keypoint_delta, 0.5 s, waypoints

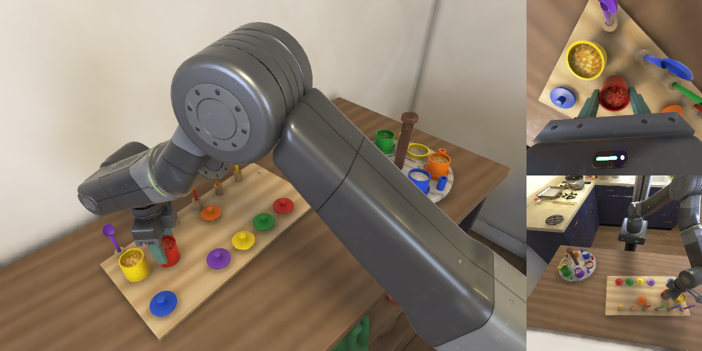R -256 581 469, 1 100 0, 1 0 100, 52. Base. Camera 631, -4 64 77, 100 7 0

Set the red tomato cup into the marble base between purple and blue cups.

R517483506501500505501499496 B500500500
